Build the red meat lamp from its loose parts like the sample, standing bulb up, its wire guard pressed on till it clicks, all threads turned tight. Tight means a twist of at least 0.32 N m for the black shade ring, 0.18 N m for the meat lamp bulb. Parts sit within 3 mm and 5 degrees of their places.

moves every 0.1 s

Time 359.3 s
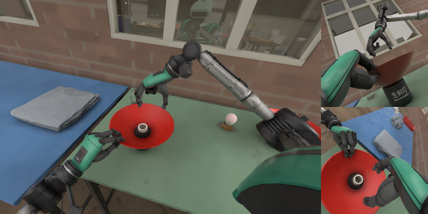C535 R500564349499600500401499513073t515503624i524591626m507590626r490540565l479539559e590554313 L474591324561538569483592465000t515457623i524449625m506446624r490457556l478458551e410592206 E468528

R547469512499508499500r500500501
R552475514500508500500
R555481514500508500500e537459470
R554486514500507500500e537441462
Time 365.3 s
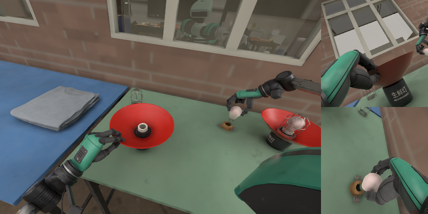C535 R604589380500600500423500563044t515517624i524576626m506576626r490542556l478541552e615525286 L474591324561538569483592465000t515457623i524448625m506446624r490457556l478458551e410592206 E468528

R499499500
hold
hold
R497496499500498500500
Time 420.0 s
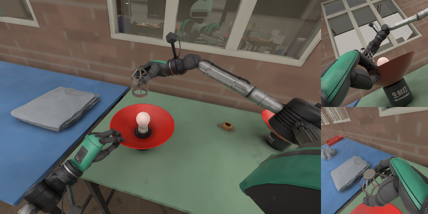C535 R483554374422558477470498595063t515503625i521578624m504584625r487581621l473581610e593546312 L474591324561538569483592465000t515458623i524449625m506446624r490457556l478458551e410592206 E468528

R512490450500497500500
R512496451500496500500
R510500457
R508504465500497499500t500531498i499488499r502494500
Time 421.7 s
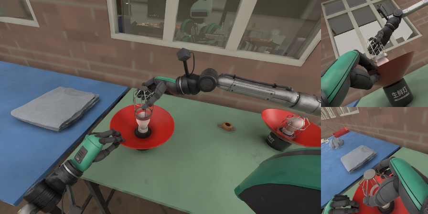C535 R489561346426561472464499593063t515503625i521579625m504584625r487582622l473581610e609533297 L474591324561538569483592465000t515458623i524449625m506446624r490457556l478458551e410592206 E468528

R500520499
R500521499
R500522500
R500522500t502531498i499487499
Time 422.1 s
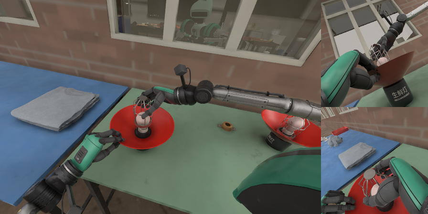C535 R489570346426561472464499593063t515503625i521579625m504584625r487582622l473581610e609534298 L474591324561538569483592465000t515458623i524449625m506446624r490457556l478458551e410592206 E468528

R501522500
R501521499
R500517499
R500514500
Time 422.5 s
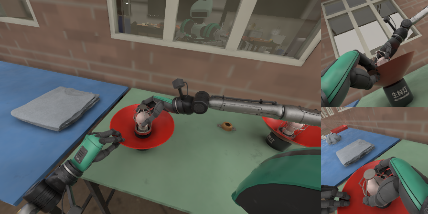C535 R489578346426561472464499593063t515503625i521579625m504584625r487582622l473581610e608536298 L474591324561538569483592465000t515458623i524449625m506446624r490457556l478458551e410592206 E468528

R500509500
R500505500
R500502500
hold
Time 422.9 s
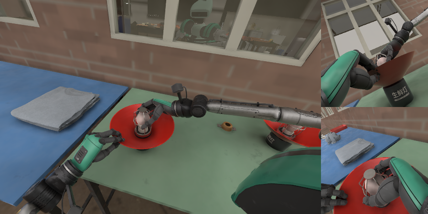C535 R489582346426561472464499593063t515503625i521579625m504584625r487582622l473581610e608537299 L474591324561538569483592465000t515458623i524449625m506446624r490457556l478458551e410592206 E468528

hold
hold
R500500500t502542494i500480497m499489497r502492499
R500502500t502545492i500479496m499488497
R500504499r502491498
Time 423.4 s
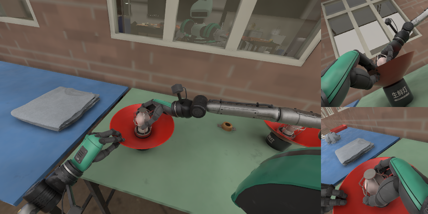C535 R489583346426561473464498593062t516504625i521578624m504584625r488582622l473581610e608538299 L474591324561538569483592465000t515458623i524449625m506446624r490457556l478458551e410592206 E468528

R501505499t502545492i499480497
R500507499
R500509500
R501511499
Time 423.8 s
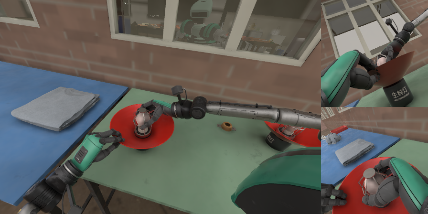C535 R489583347425560473464497593062t518504625i522578624m504583625r488582621l473581610e608538299 L474591325561538569483592465000t515458623i524449625m506446624r490457556l478458551e410592207 E468528

R501513499
R501514499t500545492m500489498r499494500
R501516499
R500518499
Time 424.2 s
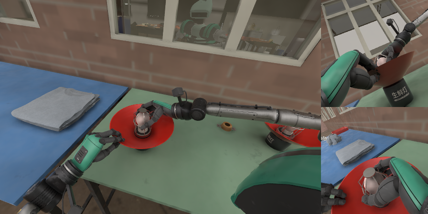C535 R489584347424560474464496593061t520505625i523579624m505583625r487582621l473581610e607538300 L474591325561538570483592465000t515458623i524449625m506446624r490457556l478458551e410592207 E468528

R500520499
R499500502500500500500 L499501502
hold
R499501502499500499500
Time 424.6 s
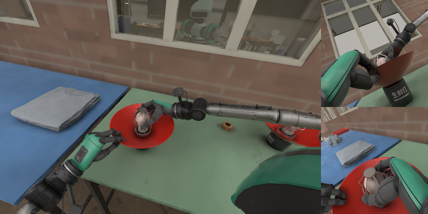C535 R489583347424560474464495593060t519505625i522579624m504582625r486581621l473581610e608538299 L474591325562537569483592465000t515458623i524449625m506446624r490457556l478458551e410592207 E468528

hold
hold
hold
Rt500527498i499488499m500494499r501496500 L499500500500500500500t505477489i495516492m499515490
R501502501t500505500i500498500m500499500r500499500 L499500499t501496499i499503499m500503499
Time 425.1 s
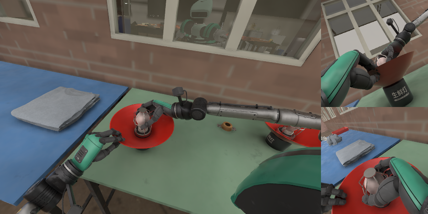C535 R489583347424560474464495593060t519505625i522579624m504582625r486581621l473581610e608538299 L474591325561538569483592465000t515458623i524449625m506446624r490457556l478458551e410592207 E468528

Rt500499500i500501500m500501500r500501500l500501500 L499500499t500501500i499499500m501499500
R501501501t500499500i500501500m500501500r500502500l500502500 L498500499t500501500i499499500m501499500
R502500501i499502500m500502499r500503500l500503500 Lt500502500i499499499m500499499
Rt500499500i499502500m500502499r500504500 L498499498t500502500i500499499m500499499
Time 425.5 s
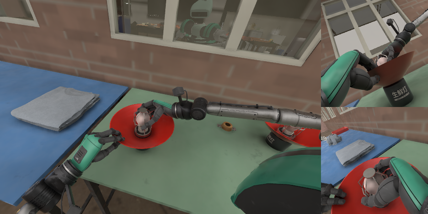C535 R489583347425560474464496593067t519501624i522581624m505585625r486583621l472583610e608538299 L473591324561538569483592465001t515460623i524445626m506442625r490457556l478458551e410592206 E468528

Rt499495500i499511501m500510500r500511500l500510498 L496497495t500508500i500491499m500493499r500501502l500501502
R502499501t497488499i499520500m499517500r501514500l500515496 L493495491t500514501i500484499m500486500r500501504l501502503
R505496502t496486497i499521499m499519500r501515500l500516494 L488492485t500518501i499479499m500480499r500503505l501502505
R508492503t497492499i500511500m499510500r501509500 L483488481t500519500i499482500m500482500r500501506l500501503
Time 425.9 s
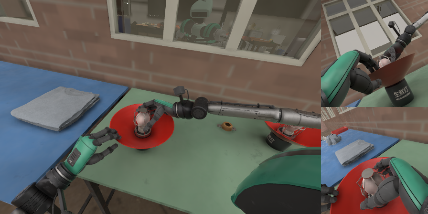C535 R491583347425560474464496593096t516490623i521601625m504602625r487598621l472598606e608537298 L470589320561538569483592465029t515473624i524429625m506428625r490459560l479460554e407590202 E468528

R514488504t499499500m500503500r501507500 L481482478t500517500i499486500m500486500r500500504l500500502
R520484506t500502501m500499500l500502499 L481476477i500493501m500494501r500499503l500500502
R524480508 L483470479r500500502
R526478510 L485467481r500500502l500500502
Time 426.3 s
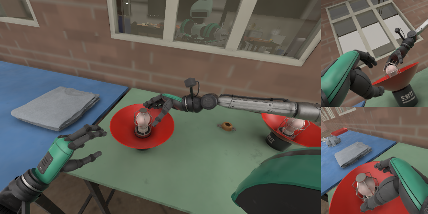C535 R497577350425560474464496593096t515488623i521603625m504605625r488605622l472603603e612530293 L463581312561538569483592465058t515489624i524416625m506415625r490459564l478461557e400583192 E468528

R527475512 L489473486t500501500
R529473513 L493482491r500500501l501500501
R529472514 L496491496l501500501
R527473513
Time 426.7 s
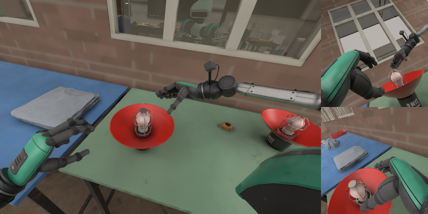C535 R511565356425561474464496593096t515489623i521602625m504604625r488605622l472603603e615525286 L458571307561538569483592465060t515490624i524416626m506415625r490459566l479461559e396577188 E468528

R521480510
R514487507500500501500
R507494504
R502498501
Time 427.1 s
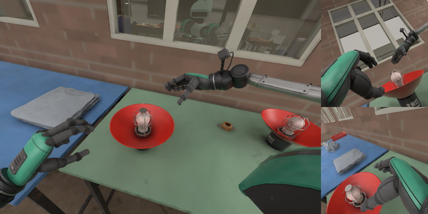C535 R518558359424560474464495593096t515489623i521602625m504604625r488605622l472603603e616524283 L458571307561538569483592465060t515490624i524416626m506415625r490459566l479461559e396577188 E468528

hold
hold
hold
hold
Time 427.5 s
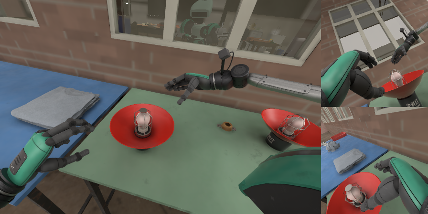C535 R518558359424560474464495593096t515489623i521602625m504604625r488605622l472603603e616524283 L458571307561538569483592465060t515490624i524416626m506415625r490459566l479461559e396577188 E468528

hold
hold
hold
hold
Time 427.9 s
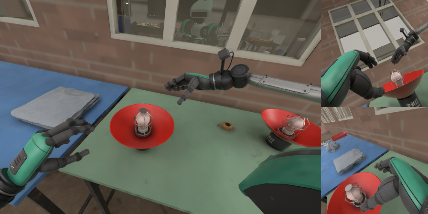C535 R518558359424560474464495593096t515489623i521602625m504604625r488605622l472603603e616524283 L458571307561538569483592465060t515490624i524416626m506415625r490459566l479461559e396577188 E468528

done
